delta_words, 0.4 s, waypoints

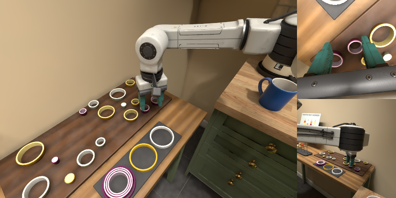R 9 393 385, 0 100 -1, -95 0 -32, 58. Base. Camera 460, 0 69 72, 100 0 0

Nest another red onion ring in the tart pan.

R right 25 down 11 away 64 tipaway 0 B500500500
